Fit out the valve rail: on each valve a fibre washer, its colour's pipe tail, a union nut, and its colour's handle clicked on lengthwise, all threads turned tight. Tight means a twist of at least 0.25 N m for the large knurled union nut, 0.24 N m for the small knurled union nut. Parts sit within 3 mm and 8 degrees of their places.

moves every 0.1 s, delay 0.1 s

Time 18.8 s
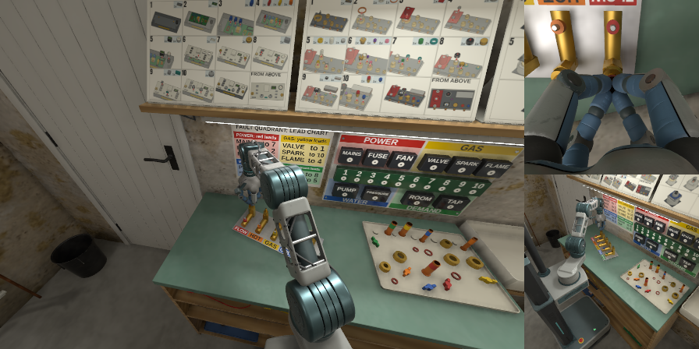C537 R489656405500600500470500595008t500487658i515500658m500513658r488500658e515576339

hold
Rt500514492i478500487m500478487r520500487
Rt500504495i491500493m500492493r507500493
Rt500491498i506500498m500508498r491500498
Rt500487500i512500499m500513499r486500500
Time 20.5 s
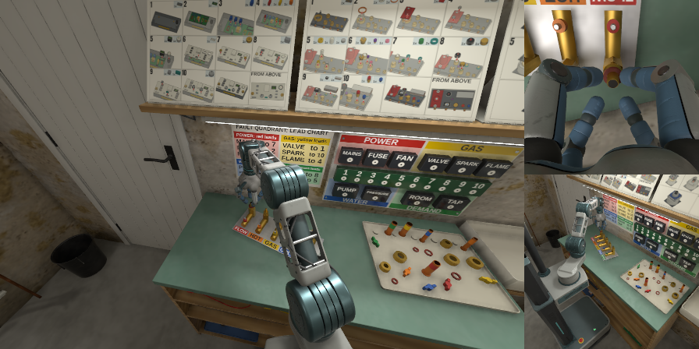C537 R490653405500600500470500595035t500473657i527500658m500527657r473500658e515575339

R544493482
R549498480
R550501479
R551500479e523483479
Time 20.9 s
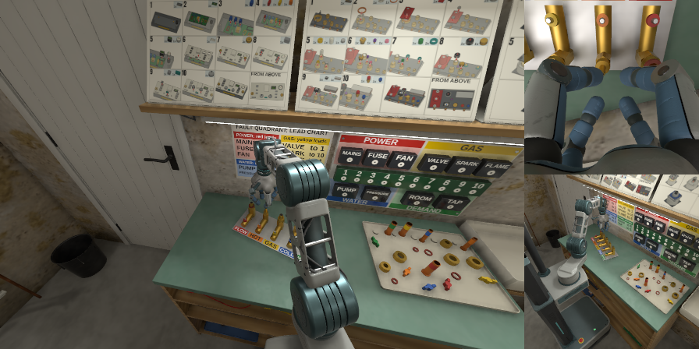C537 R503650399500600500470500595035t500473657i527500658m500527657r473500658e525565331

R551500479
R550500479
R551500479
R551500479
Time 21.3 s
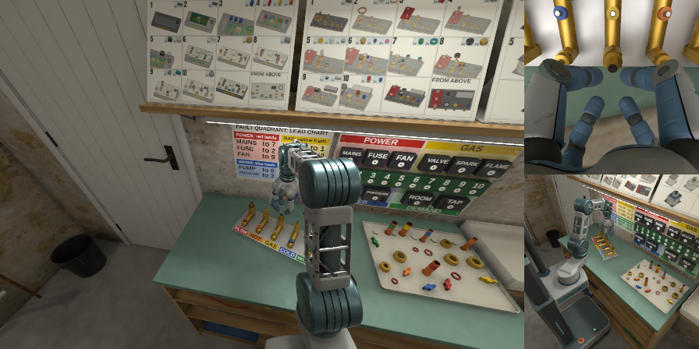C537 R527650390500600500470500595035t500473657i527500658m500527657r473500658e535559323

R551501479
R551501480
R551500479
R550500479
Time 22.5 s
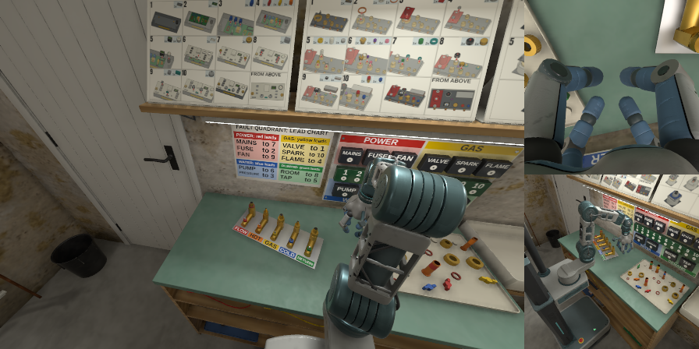C537 R589651365500600500470500595035t500473657i527500658m500527657r474500658e563554306

R550500480
R551500479
R551500479
R550501479
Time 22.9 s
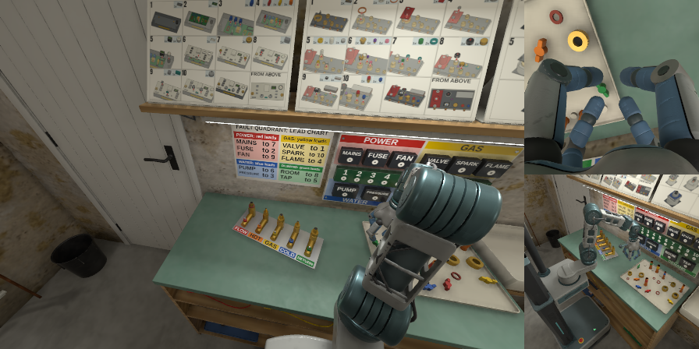C537 R614651355500600500470500595035t500473657i527500658m500527657r473500658e574554304

R550501480
R551501479
R551500479
R550501479
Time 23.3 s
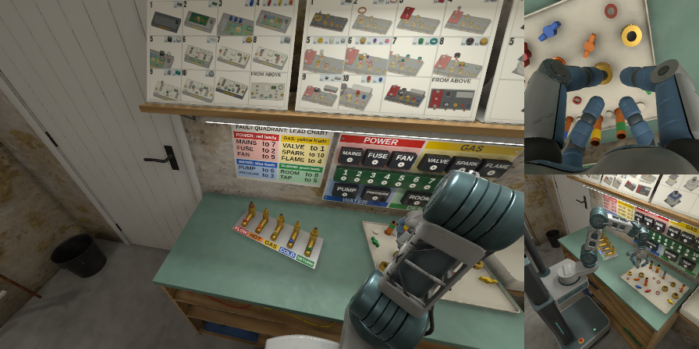C537 R635651347500600500470500595035t500473657i527500658m500527657r473500658e586556303

R546505481
R540510484
R526514490
R511516495
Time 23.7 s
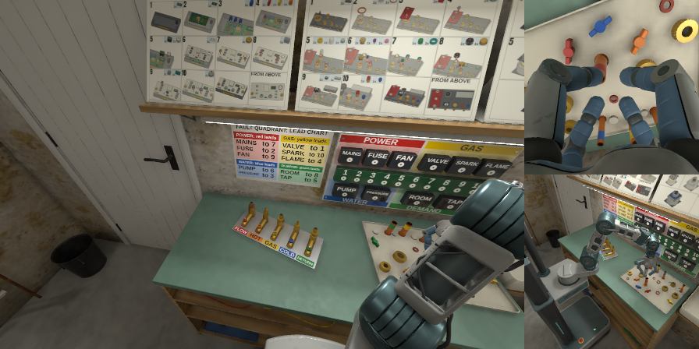C537 R655653339500600500470500595035t500473657i527500658m500527657r473500658e600560302

R502510499
hold
hold
hold
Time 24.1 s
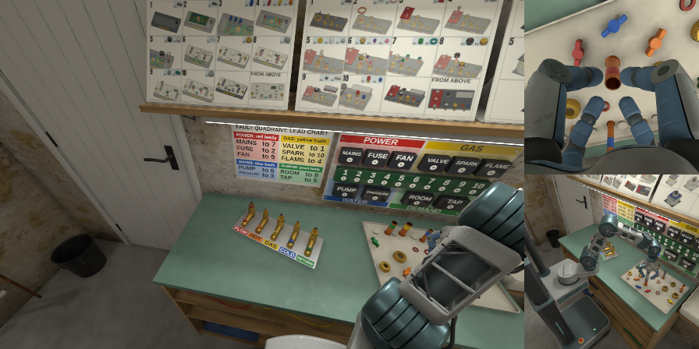C537 R658658338500600500470500595035t500473657i527500658m500527657r473500658e603561303

hold
hold
R499508500
R499516500
R499523500
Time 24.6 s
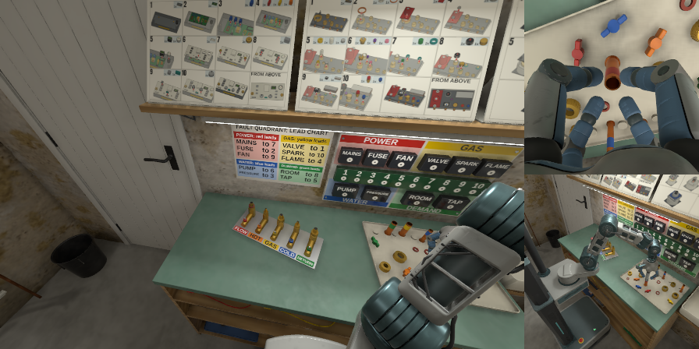C537 R658659338500600500470500595035t500473657i527500658m500527657r473500658e603561303

R500525500
R500523500
R500519500
R500510500
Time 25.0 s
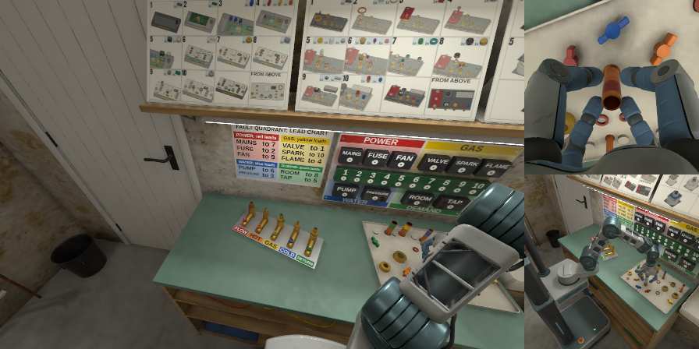C537 R657669338500600500470500595035t500473657i527500658m500527657r474500658e607564305

hold
R500500500
Rt500504500i494500500m500495500r506500500
hold
Rt500505500i494500500
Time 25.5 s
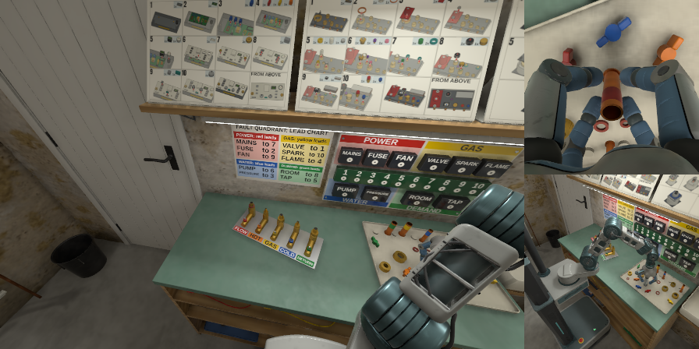C537 R657672338500600500470500595035t500473657i526500658m500527657r474500658e608565306

Rt500505500i494500500m500495500r506500500
Rt500505500i494500500m500495500r506500500
Rt500505500i494500500r506500500
Rt500499500i499500499m500495500r501500499
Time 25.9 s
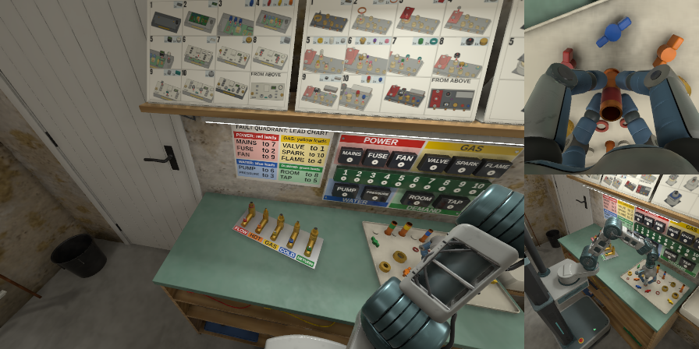C537 R657672338500600500470500595021t500480657i519500658m500520657r481500658e608565306

Rt500502499i493500497m500496498r506500497
Rt500506496i487500493m500491495r512500494
Rt500511495i482500491m500487492r517500491
Rm500486493r517500491
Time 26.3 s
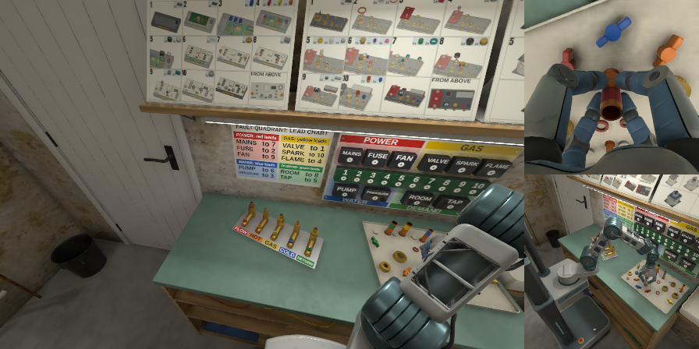C537 R657672338500600500470500595018t500481657i518500658m500518657r482500658e608565306

hold
Ri483500491
hold
hold
R500492500
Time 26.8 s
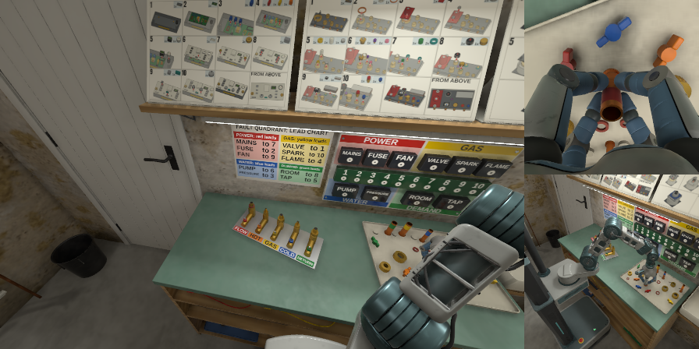C537 R657672338500600500470500595017t500482657i518500658m500517657r483500658e608565306

R498482501
R489471504
R479466509
R465474515
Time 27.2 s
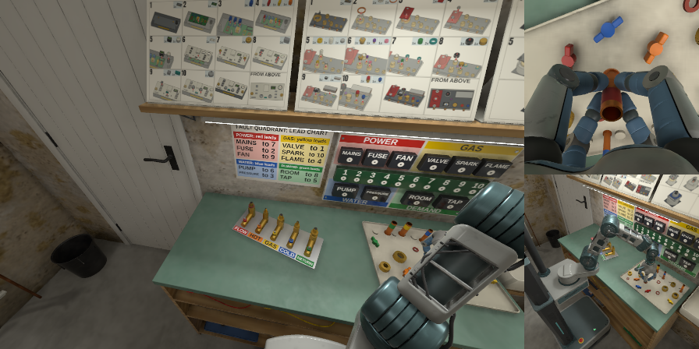C537 R655663339501600500470500595017t500482657i518500658m500517657r483500658e604562305

R454485519
R449492521e463491506
R448493521
R448494521
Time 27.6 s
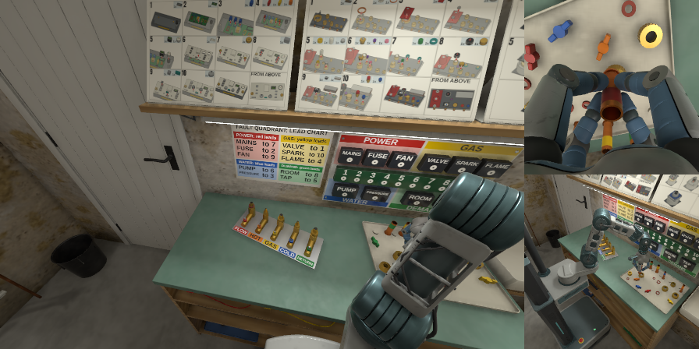C537 R638657345501600500470500595017t500482657i518500658m500517657r483500658e589557305

R449494521
R449494521
R448494521500500501500
R448494521
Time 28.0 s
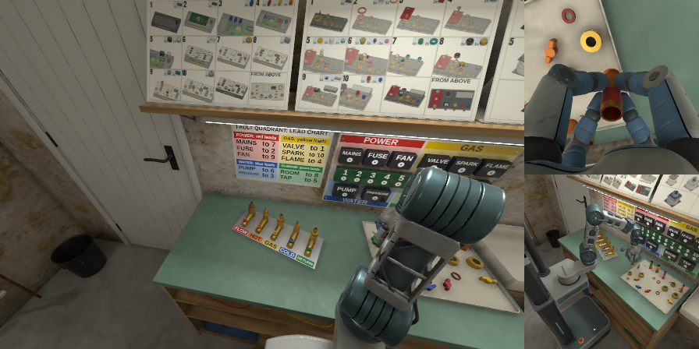C537 R614654355501600500470500595017t500482657i518500658m500517657r483500658e575555305

R449494521
R449494522
R448494522
R448494521
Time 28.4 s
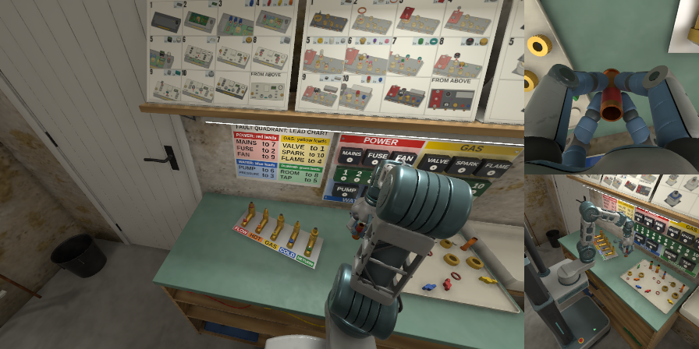C537 R594652363500600500470500595017t500482657i518500658m500517657r483500658e564554306

R449494521
R449494521
R449494521
R449494521
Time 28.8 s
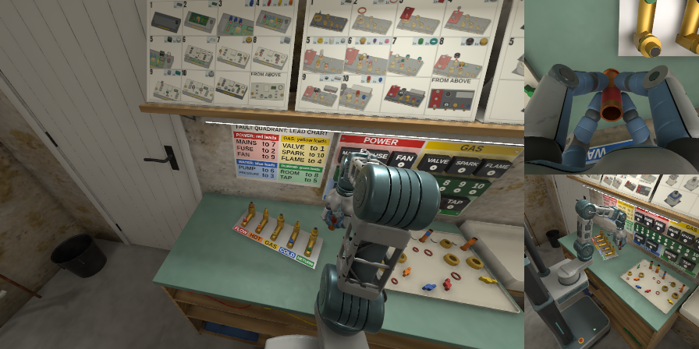C537 R570649373500600500470500595017t500482657i518500658m500517657r483500658e554554309

R449494521
R448494521
R448494522
R449494521
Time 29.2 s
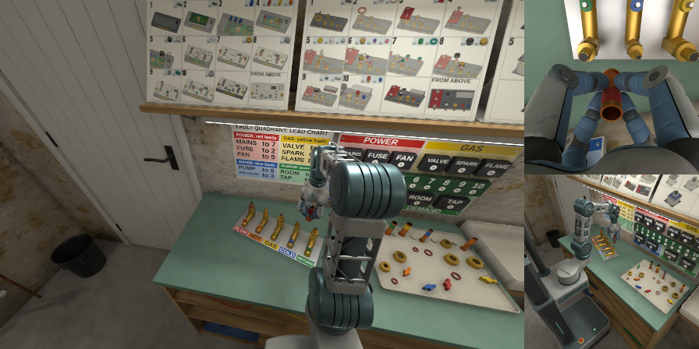C537 R548646381500600500470501595017t500482657i518500658m500517657r483500658e546555314

R449494521
R449494521
R449494521
R449494521
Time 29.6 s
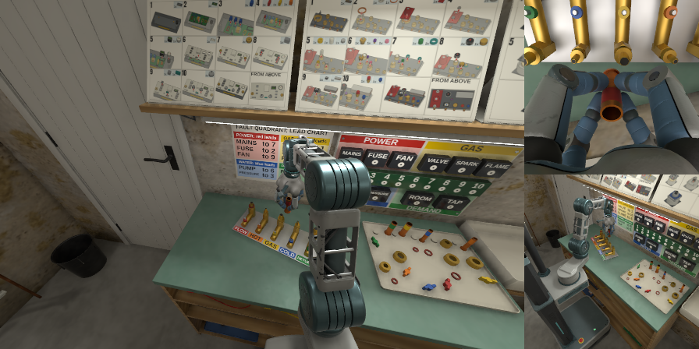C537 R526644390500600499470501595017t500482657i518500658m500517657r483500658e536558321

R449494521
R449495521
R449495521
R452499520
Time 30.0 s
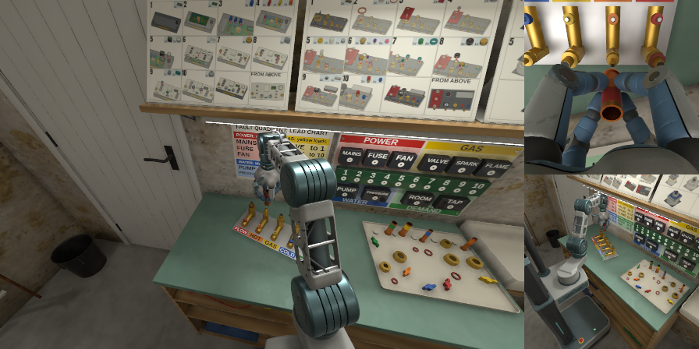C537 R504642399500600499470501595017t500482657i518500658m500517657r483500658e525564330

R458504518
R473511512
R488515505
R497510501
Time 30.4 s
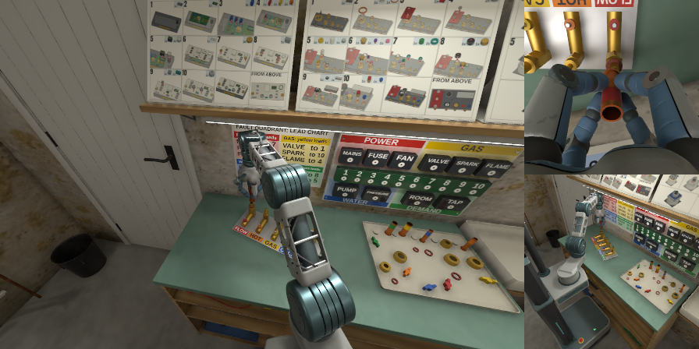C537 R490643404501600499470501595017t500482657i518500658m500517657r483500658e516574338

R500503500
Ri483499491m500486493r516499492
Ri483499491r516499492
Ri483499491r516499492
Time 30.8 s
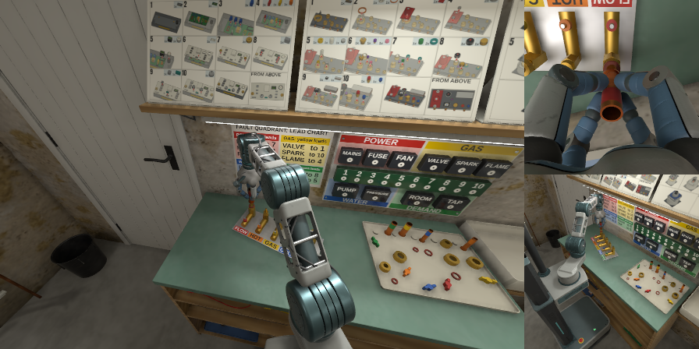C537 R489646405500600500470500595017t500482657i518500658m500517657r483500658e515574338

Ri483499491r516499492
R501502501i483499491r516499492
R501505501i483499491r516499492
R501509501i483499491r516499492
R501510501i483499491r516499492
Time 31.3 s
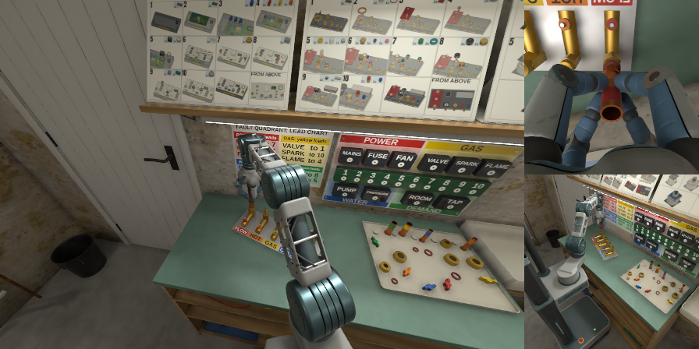C537 R489647405500600500470500595017t500482657i518500658m500517657r483500658e515575338

R501510501i483499491r516499492
R500511500i483499492r517499492
R501509500i483498492r517498492
Ri483498491r517498491
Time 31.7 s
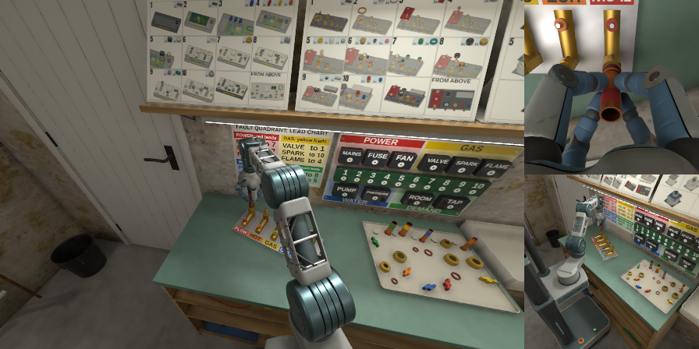C537 R489651405500600500470500595017t500482657i518500658m500517657r482500658e515575339

R501501500i483498491r517498491
Ri483498491r516498491
Ri483498491r516498491
Rt500504498i491499496m500493497r508499496
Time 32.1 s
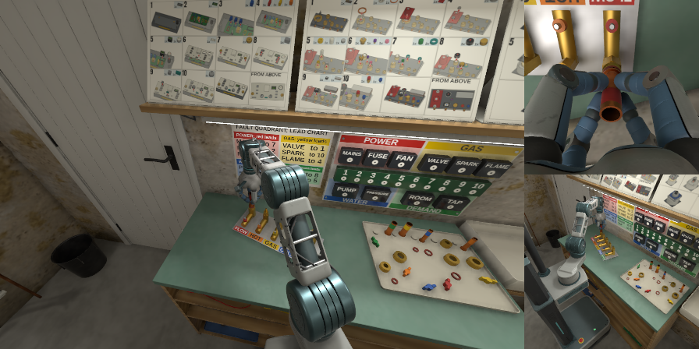C537 R489653405500600500470500595017t500482657i518500658m500517657r483500658e515576339

Rt500499500i500500501m500500501r500500501
Rt500498500i502500500m500502500r498500500
Rt500496500i504500500m500504500r496500500
Rt500493500i508500499m500508499r491500499
Rt500493500i508500498m500507500
Rt500497500i505500499r495500499
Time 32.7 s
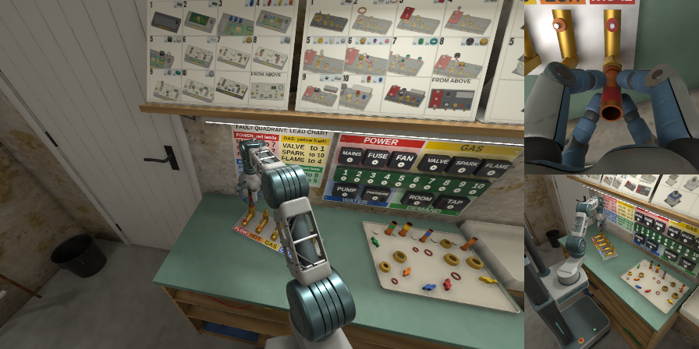C537 R489653405500600500470500595026t500477657i523500658m500521657r478500658e515576339

Ri501500500r498500500
hold
Ri499500500
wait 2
R500492500
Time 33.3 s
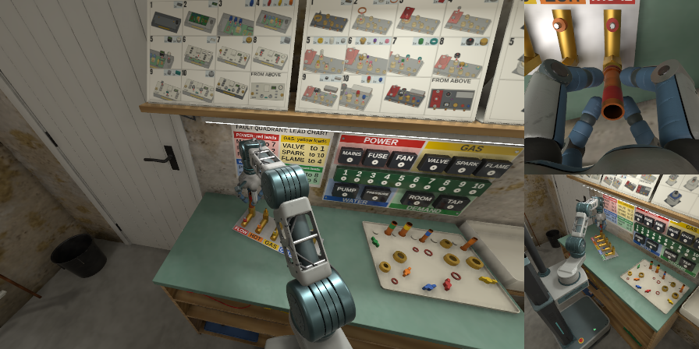C537 R489653405500600500470500595033t500474657i527500658m500526657r473500658e515576339

R500483500
R500469500
R499461497
R493465485500498500500
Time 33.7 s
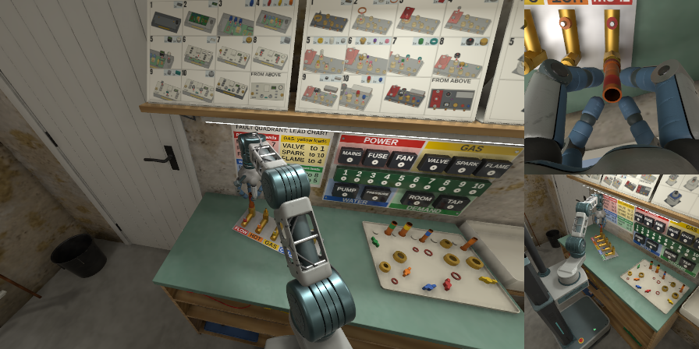C537 R489644405500600500470500595033t500474657i526500657m500526657r473500658e515575338

R489477470500496500500t500493501i507500500m500507500r494500500
R499491460500494500500t500490501i509500500m500509500r492500500
R516501459499493500500e512471462
R535507468499494500500t500496500e519477469
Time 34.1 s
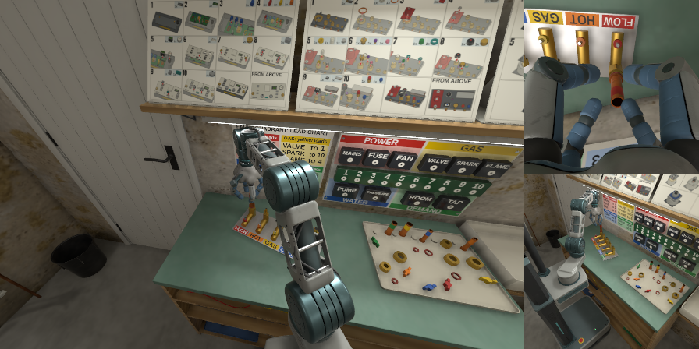C537 R488636393500600501464499593047t500467658i533500657m500532657r468500658e517566329

R545509478499495499500r498500500
R551510485499496499500
R553510487499497500500
R552510487499497500500
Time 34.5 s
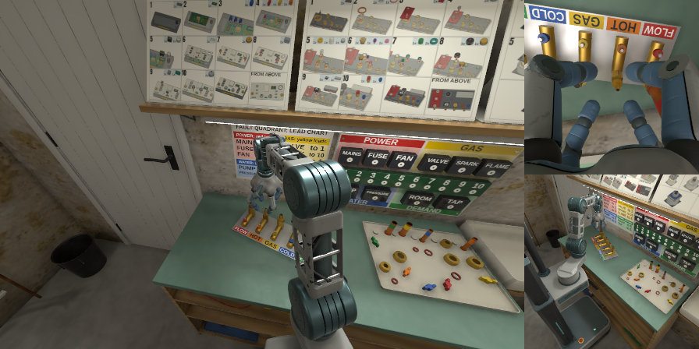C537 R507640384500600500457500590052t500464658i535500657m500535657r465500658e526558317

R552509487500496500500
R552509487500496499500
R551509487500497499500
R551510487499497500500
